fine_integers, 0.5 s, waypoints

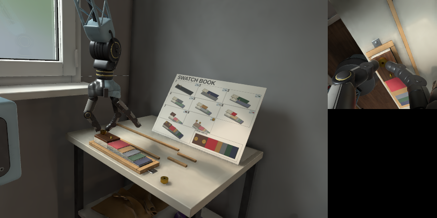R 646 263 876, 0 0 -100, 78 -63 -1, 13, tips 0 -19 176, 30 125 157, 0 17 178, -30 124 157. Camera 70 -338 1158, 83 50 -24, 53 -84 9
64584,26316,87619,-28296,-13513,27,1272,0,-1937,17603,3034,12466,15690,0,1664,17822,-3034,12442,15691

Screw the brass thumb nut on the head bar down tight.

64693,26249,87552,-28325,-13415,30,270,0,-1487,17603,3034,12508,15656,0,1078,17827,-3034,12458,15675
